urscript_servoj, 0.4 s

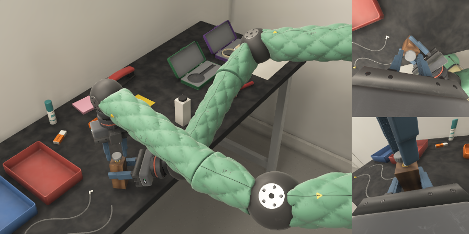R joints 64 46 -90 98 -15 -67 -78, 940 -282 62, 95 -24 -21, -24 -97 0, 40. L joints 73 -13 -63 43 56 -96 154, 929 -280 127, 0 0 -100, -97 -25 0, 37. Torso joints 743. Camera 823 632 986, -6 -77 -63, -99 10 -3
servoj([1.1162, 0.7950, -1.5766, 1.7115, -0.2625, -1.1755, -1.3554]) # right
rq_move(163) # right
servoj([1.2708, -0.2320, -1.1008, 0.7468, 0.9700, -1.6830, 2.6875]) # left
rq_move(170) # left
set_torso([0.743])

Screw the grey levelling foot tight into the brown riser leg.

servoj([1.1164, 0.7952, -1.5762, 1.7117, -0.2627, -1.1753, -1.3546]) # right
rq_move(186) # right
servoj([1.2849, -0.2261, -1.1364, 0.7470, 1.0075, -1.6721, 2.4018]) # left
rq_move(255) # left
